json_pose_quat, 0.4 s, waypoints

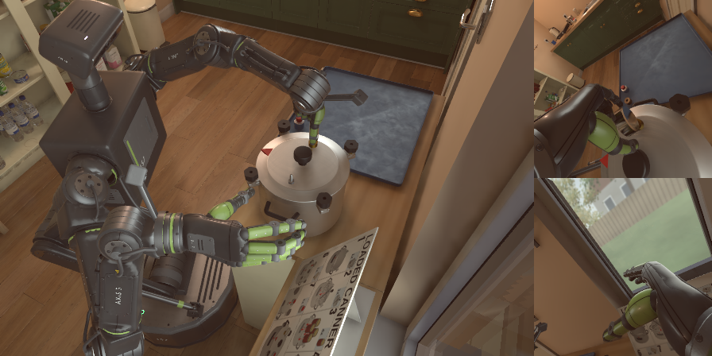R 476 -343 412, 69 68 -25, 72 -66 20, 96, tips 15 -12 123, 21 106 124, 4 106 125, -13 107 122, -28 104 102. L 541 37 237, -1 0 -100, -2 -100 0, 45, tips 15 -6 124, 15 -88 125, 6 -43 74, -10 -40 66, -22 -39 60. Base. Camera 525 -684 898, -10 64 -77, 99 10 -4
{"right": {"position": [0.476, -0.343, 0.412], "rotation": [0.172, -0.696, -0.373, -0.589], "gripper": 0.096, "thumb": [0.015, -0.012, 0.123], "index": [0.021, 0.106, 0.124], "middle": [0.004, 0.106, 0.125], "ring": [-0.013, 0.107, 0.122], "little": [-0.028, 0.104, 0.102]}, "left": {"position": [0.541, 0.037, 0.237], "rotation": [0.002, -1.000, 0.010, 0.004], "gripper": 0.045, "thumb": [0.015, -0.006, 0.124], "index": [0.015, -0.088, 0.125], "middle": [0.006, -0.043, 0.074], "ring": [-0.010, -0.040, 0.066], "little": [-0.022, -0.039, 0.060]}, "base": [0.000, 0.000, 0.000]}

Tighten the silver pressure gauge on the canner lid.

{"right": {"position": [0.477, -0.342, 0.412]}, "left": {"position": [0.542, 0.038, 0.236], "rotation": [0.002, -1.000, 0.009, 0.002], "gripper": 0.040, "thumb": [0.015, -0.009, 0.124], "index": [0.015, -0.085, 0.125], "ring": [-0.010, -0.041, 0.066]}}
